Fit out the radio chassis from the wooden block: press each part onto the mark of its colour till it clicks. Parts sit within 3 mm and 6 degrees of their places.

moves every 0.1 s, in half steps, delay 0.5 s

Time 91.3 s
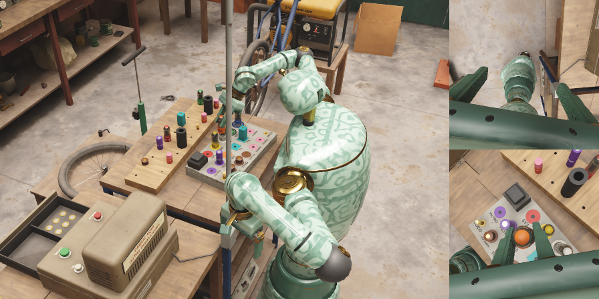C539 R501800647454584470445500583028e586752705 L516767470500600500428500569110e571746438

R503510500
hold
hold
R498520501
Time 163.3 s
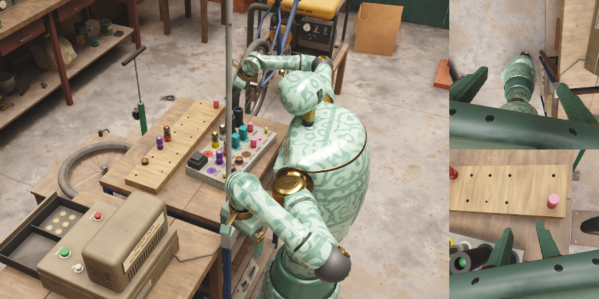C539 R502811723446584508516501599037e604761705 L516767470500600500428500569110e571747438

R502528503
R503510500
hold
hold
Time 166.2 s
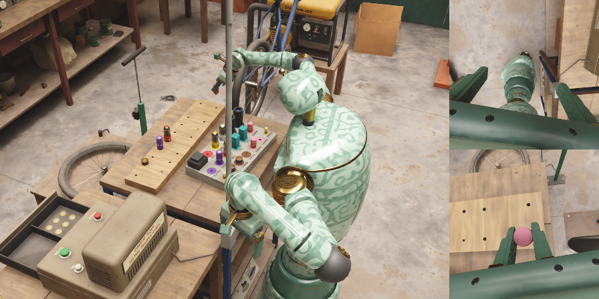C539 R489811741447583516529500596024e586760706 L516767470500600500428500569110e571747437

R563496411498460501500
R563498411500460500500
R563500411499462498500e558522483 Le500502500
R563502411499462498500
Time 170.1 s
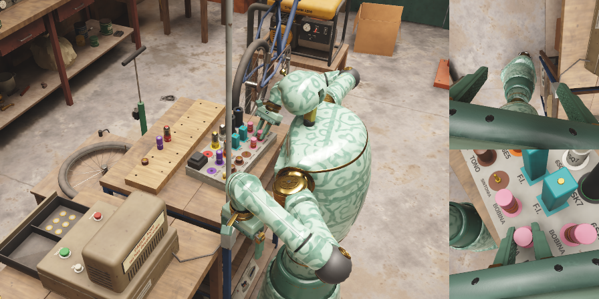C539 R540831672459583463432500573024e633769693 L516767470500600500428500569110e571747437

hold
R500502500
R500494500
hold
R500492500
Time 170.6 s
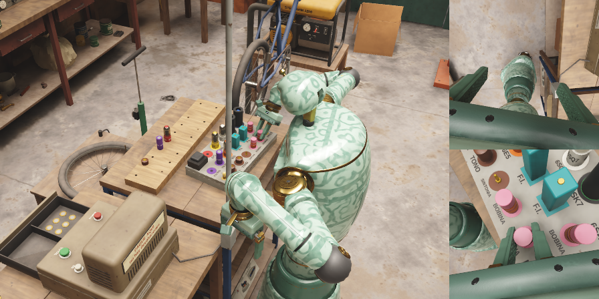C539 R540831672459583463432500573024e633769693 L516767470500600500428500569110e571747438

hold
hold
R500492500499500498510
R500492500499500498509
hold
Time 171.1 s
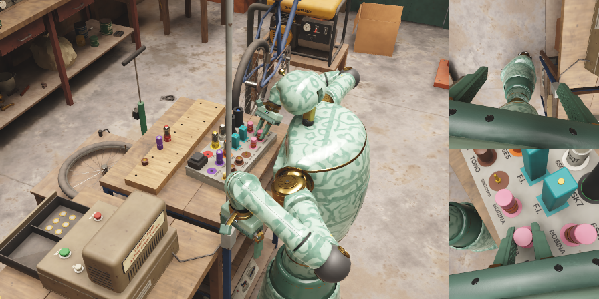C539 R540831672459583463432500573024e633769693 L516767470500600500428500569110e571747438

R503500500
R501490502
R501468502
R499440498500502500500e508504494
R494418499e503504498
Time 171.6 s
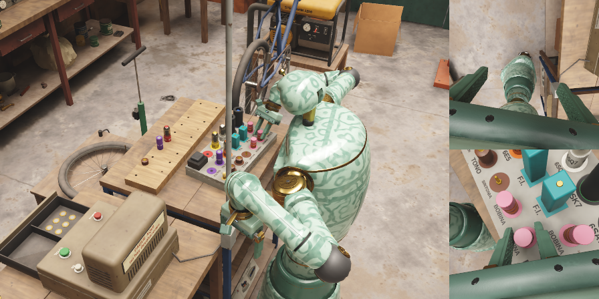C539 R539830672460583462432500573033e633769693 L516767470500600500428500569110e571747438

R470422500500510500500e480498513
R430448504500524500500e446488534
R400474504500536500508
R391486506500538500500
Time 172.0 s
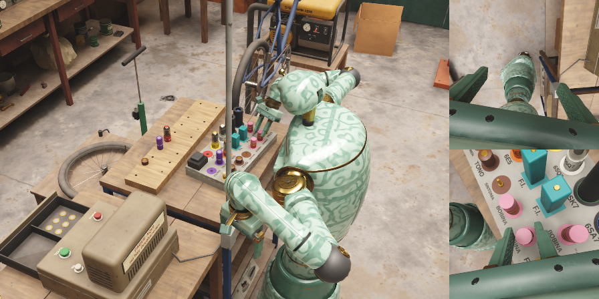C539 R540824672460584463432500574033e634769692 L516767470500600500428500569110e571747438

R391492506500538500500
R392494508500540500500
R392496508500540500500
R393498509501540502500
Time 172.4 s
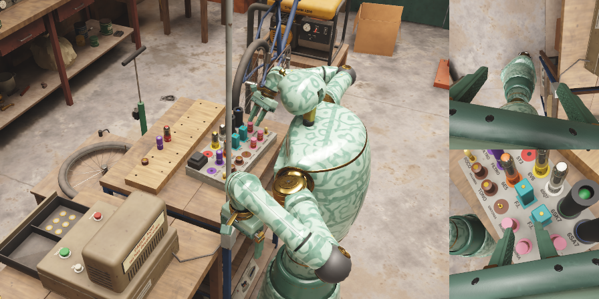C539 R530812672456584468441500581033e629768696 L516767470500600500428500569110e571747438

R395500508501540502500e388470506
R395500508501540502500
R395500508501540502500
R395504508501540502500
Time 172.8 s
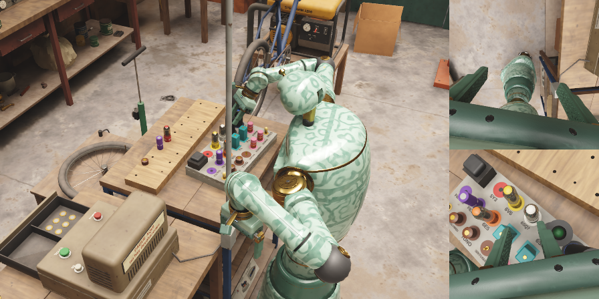C539 R504810673449584482469501595041e602760705 L516767470500600500428500569110e571747437

R393504509500540500500
R395506508500538500500e387488461
R396506507501538502500
R396508507503540500500
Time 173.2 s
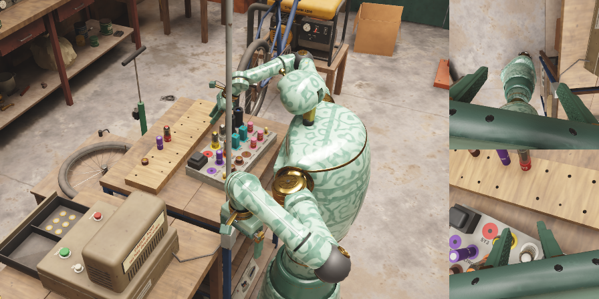C539 R485810675446584496493501600041e585756706 L516767470500600500428500569110e571747437

R399512507503538500500
R405514508501536502500
R422518507501530502500
R445522504501522502500
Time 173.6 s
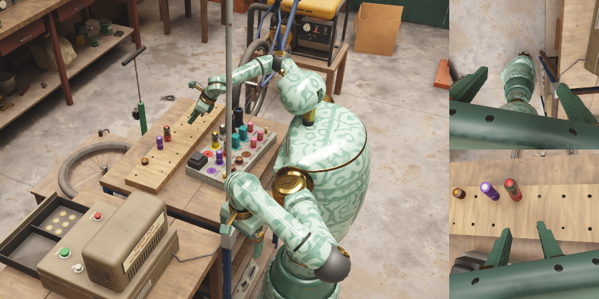C539 R463811676447584510521501598041e561753700 L516767470500600500428500569110e571747437

R468518504503514500500
R488510504
hold
hold
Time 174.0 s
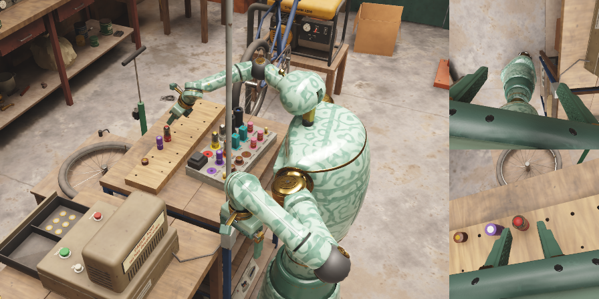C539 R443814677451584524546501589041e540754687 L516767470500600500428500569110e571747438

R500524503
R498548501
R498560501
R501552502
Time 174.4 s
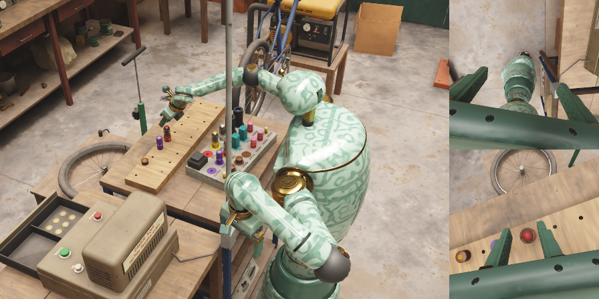C539 R437817677454584529553500585041e532757679 L516767470500600500428500569110e571747438

R501538502
R502522499
hold
hold
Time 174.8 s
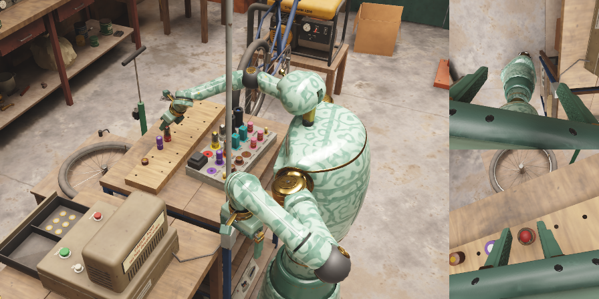C539 R436825677454584529553500585041e531761679 L516767470500600500428500569110e571747438

hold
R501500502500500500460
hold
hold
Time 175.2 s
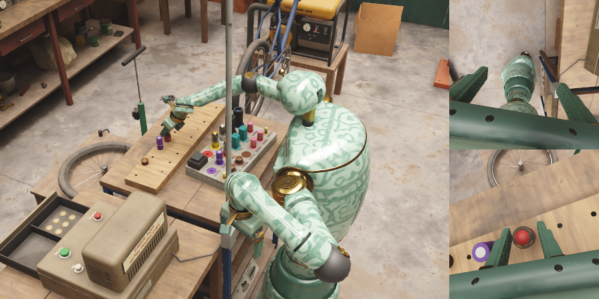C539 R437830677453584529553500585041e531765678 L516767470500600500428500569110e571747438

hold
R500486500
R500466500
R508442494498502501500
R523424484498508501500
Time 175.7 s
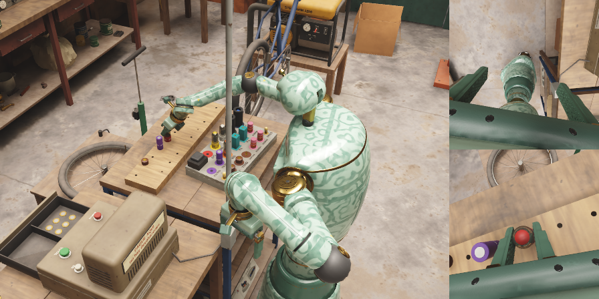C539 R437830678453584529553500585028e531765678 L516767470500600500428500569110e571747438

R549428472500520500500
R575450457500530497500e521442514
R591474445500536497500
R599486441500540497500
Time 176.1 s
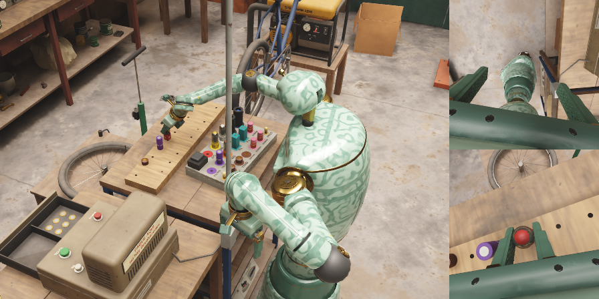C539 R437824677453584529554501584028e532761679 L516767470500600500428500569110e571747438

R599492441500542497500
R599496441500542497500
R598502440502540499500
R593508443500538500500
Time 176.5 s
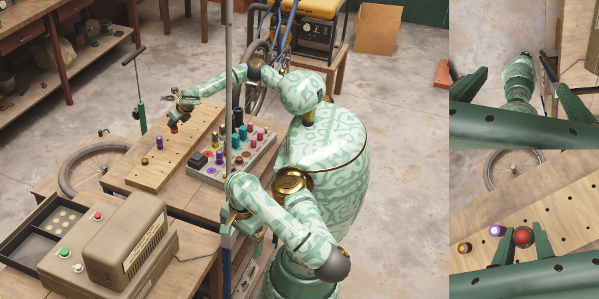C539 R448813671458583536566501575028e535752682 L516767470500600500428500569110e571747438

R577516453499530498500
R554524466500522497500
R531522481500514497500
R514512492
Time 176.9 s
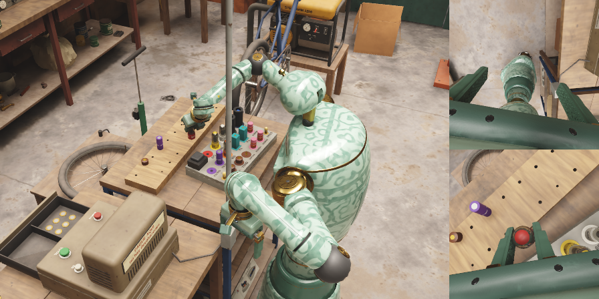C539 R471812657471583547586501551028e536744681 L516767470500600500428500569110e571747438

hold
hold
hold
R500522503
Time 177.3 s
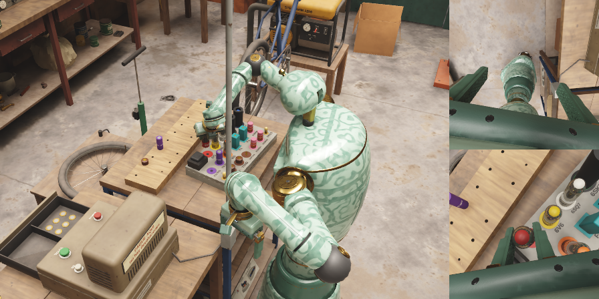C539 R482816650479583551593501536028e534744679 L516767470500600500428500569110e571747438

R500544503
R500548503
R500538500
R500522500
R500512500
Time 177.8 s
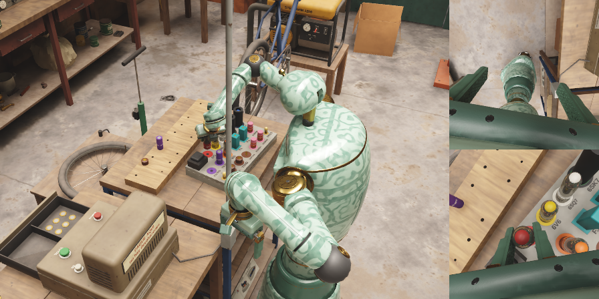C539 R483817649480584551594500535028e533746678 L516767470500600500428500569110e571747438

hold
hold
R500520503
R498528504
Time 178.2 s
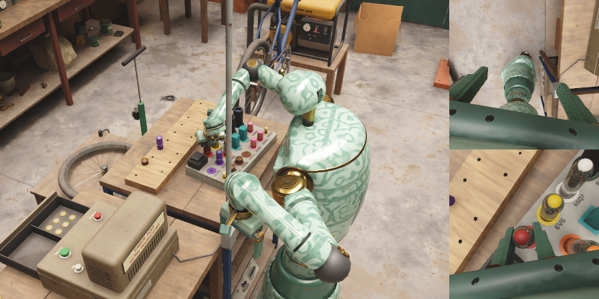C539 R483825650481584551594500535028e532751678 L516767470500600500428500569110e571747438

R499532506
R498530507
R498520504
R498514504
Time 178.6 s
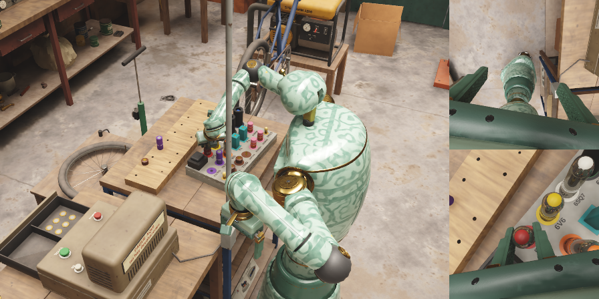C539 R483825650480583552594500535028e531751678 L516767470500600500428500569110e571747437

R500512503
hold
hold
R498504501
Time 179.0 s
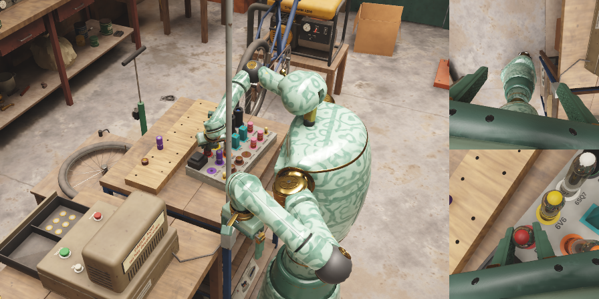C539 R483826650480583552594501535028e531752678 L517767470500600500428500569110e571747437

R500496500
hold
R500494500
hold
hold
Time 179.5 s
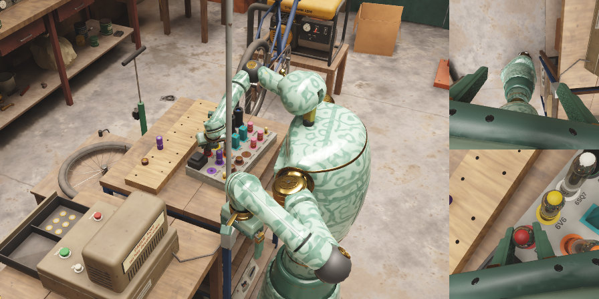C539 R483826650480583552594501535028e531752678 L516767470500600500428500569110e571747437

R500494497500500500510
R500494497500500500509
hold
hold
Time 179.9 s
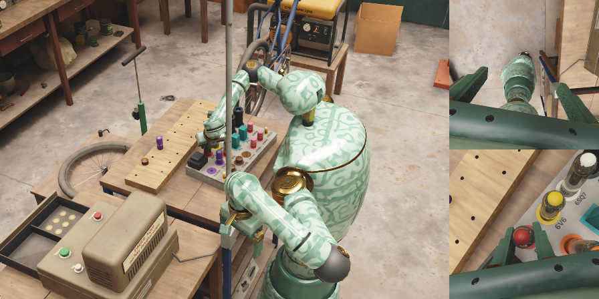C539 R483826650480584551594500535028e532752678 L516767470500600500428500569110e571747438

hold
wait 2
R501502502
R501498502
R501480502
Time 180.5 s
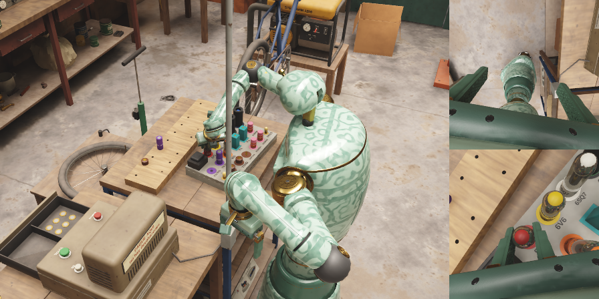C539 R483826650481584551594500535031e531752678 L516767470500600500428500569110e571747438

R502456499
R502430499
R496416501500498500500
R463430511500488500500
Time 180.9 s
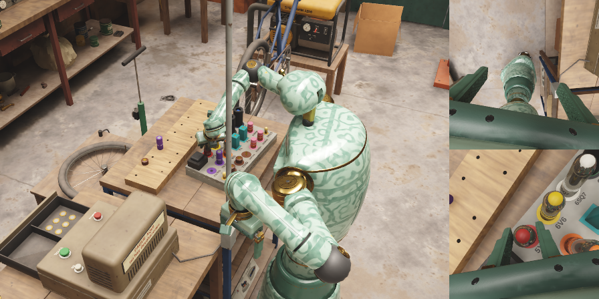C539 R483825650481584551594500535037e531751678 L516767470500600500428500569110e571747438

R427460521500476500503
R406488525500466500500
R397506527500464500500
R395516528500464503500
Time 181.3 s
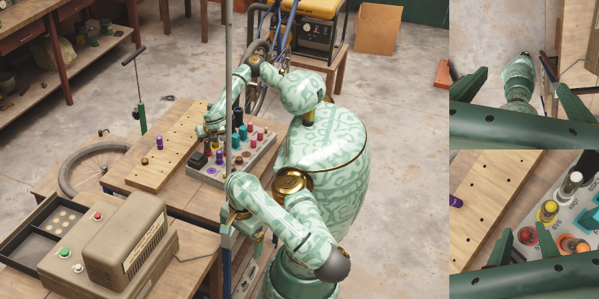C539 R483812650480584551593500536037e534743679 L516767470500600500428500569110e571747438

R397520527500462503500
R396524525500462503500
R398530525500462503500
R406536522500466503500
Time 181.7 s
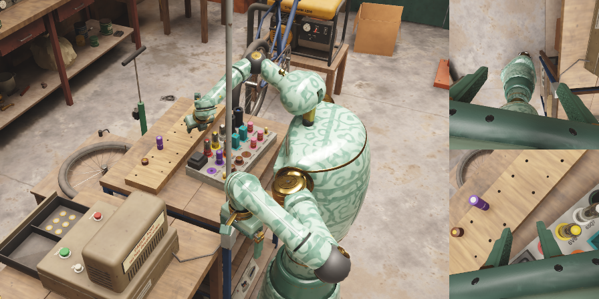C539 R465808654471584546584500554040e533743678 L516767470500600500428500569110e571747438

R417538521501470502500
R440536514501478502500
R463532508500486503500
R482520503500492503500
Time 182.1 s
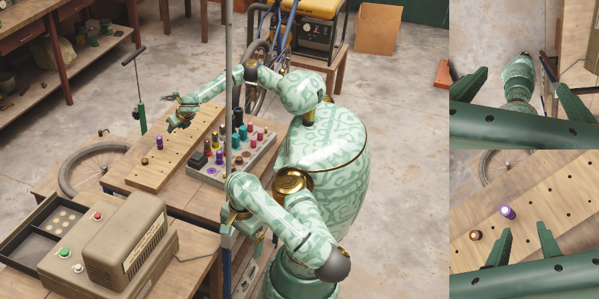C539 R446812659461584538570500572040e530749676 L516767470500600500428500569110e571747438

hold
hold
hold
R502520499
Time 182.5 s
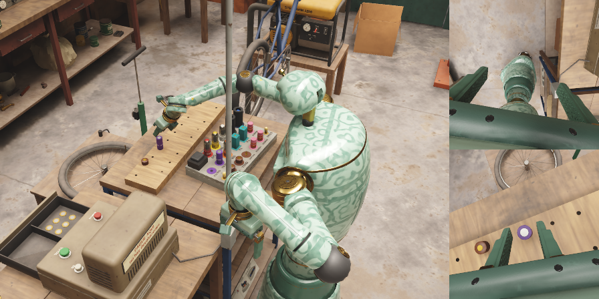C539 R431819663455584530555500583040e525759670 L516767470500600500428500569110e571747438

R502540499
R500550500
R500546500
R502534499
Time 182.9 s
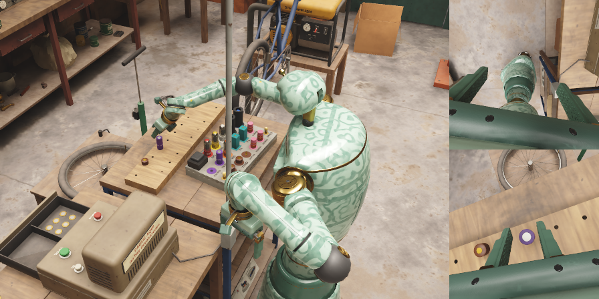C539 R430821663453584529553501585040e524761669 L516767470500600500428500569110e571747438

R502518499
hold
hold
R500500500500500500460
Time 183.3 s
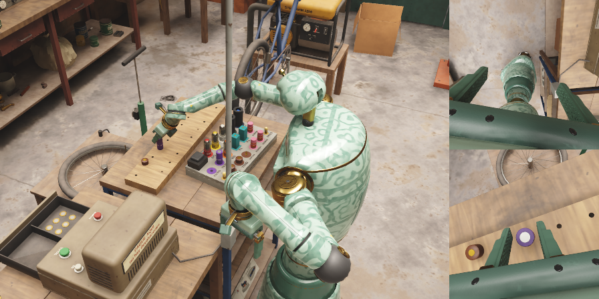C539 R430830663453584529553501585040e523766668 L516767470500600500428500569110e571747438

hold
hold
hold
R501496502
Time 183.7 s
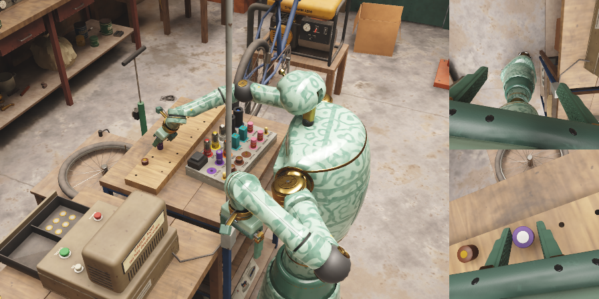C539 R430833663453584529553501585040e523768667 L516767470500600500428500569110e571747438

R501478502
R502454499
R511432491500502500500
R525422483500504500500e508440517
R548432468500510500500
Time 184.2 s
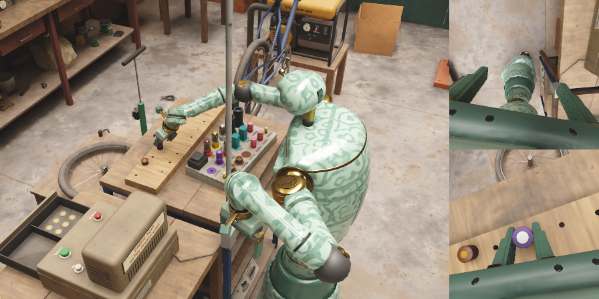C539 R430833663453584529553501585026e523768667 L516767470500600500428500569110e571747438

R570448451500514500500
R583464444499516498500
R587470443500518497500
R588474440500518497500
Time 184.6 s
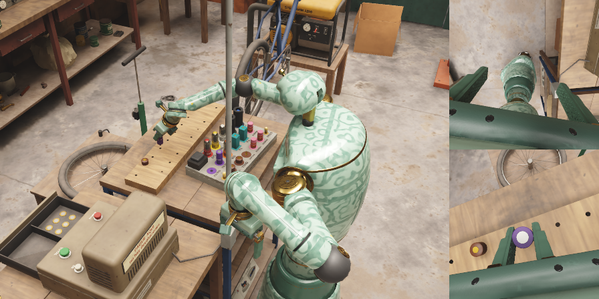C539 R432821661453583529554501584026e525759670 L516767470500600500428500569110e571747437

R588476440500518497500
R589478439499518498500
R589482439499518498500
R589484439500516497500
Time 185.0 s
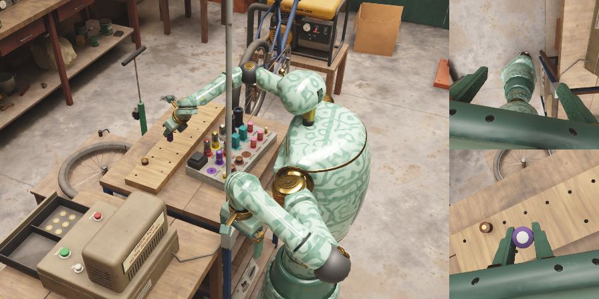C539 R445812652456583533561501579026e528751674 L516767470500600500428500569110e571747437

R589486439502516499500
R591492437502518499500
R586506441502518499500
R559536459499512498500
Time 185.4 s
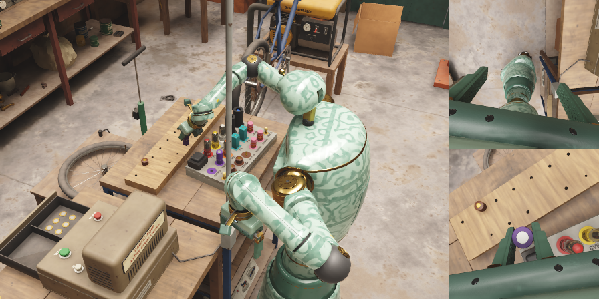C539 R466807638461584539572501570026e530742673 L516767470500600500428500569110e571747437

R531564478499506498500
R512568493
R503550498
R502526499
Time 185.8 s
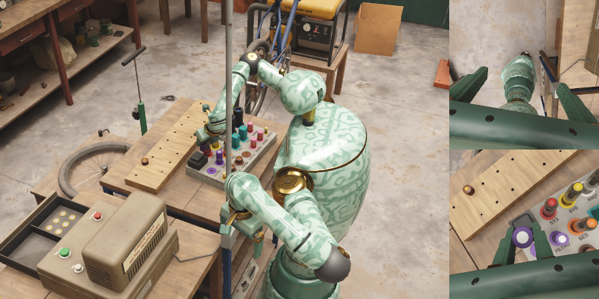C539 R484806626466583544580501561026e527737667 L516767470500600500428500569110e571747437

R502508499
hold
hold
R500522500
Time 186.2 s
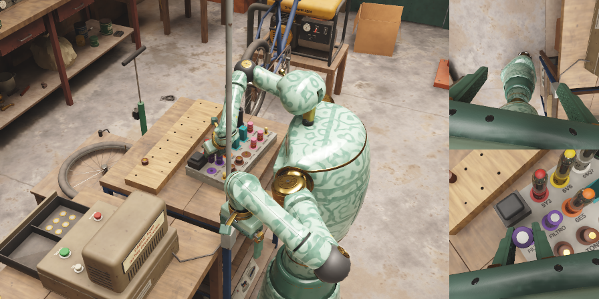C539 R488817623468584544581500558026e524743664 L516767470500600500428500569110e571747437

R501544502
R501548502
R500538500
R500522500
hold
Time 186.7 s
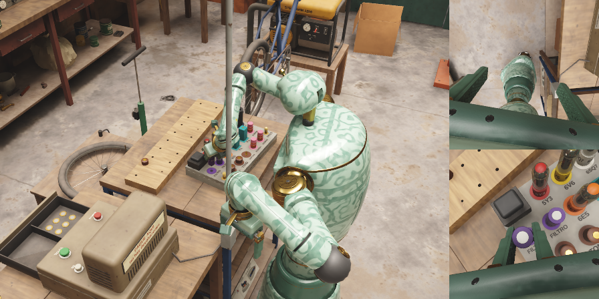C539 R488819623468584544581501558026e523747664 L516767470500600500428500569110e571747437

hold
hold
R500518503
R498526504
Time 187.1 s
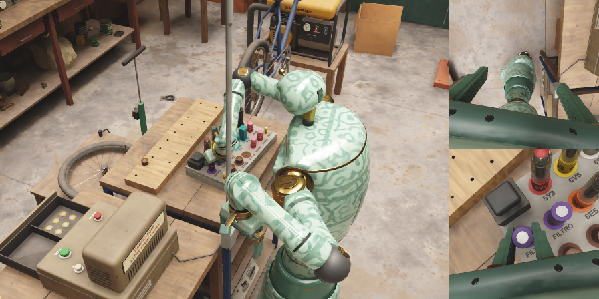C539 R488828623467584544581501558026e522751663 L516767470500600500428500569110e571747437

R498528504
R498524504
R498518504
R500512503
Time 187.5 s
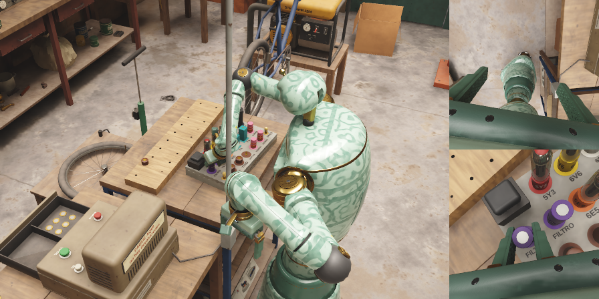C539 R488828623467583544581501558026e522752663 L516767470500600500428500569110e571747437

hold
hold
hold
R501504502
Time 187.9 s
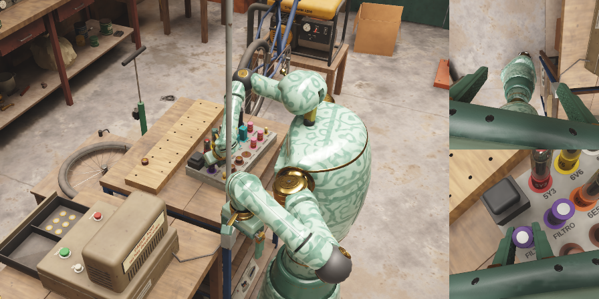C539 R488829623467583545581501558026e521752663 L517767470500600500428500569110e571747437

R502496499
R502494499
hold
hold
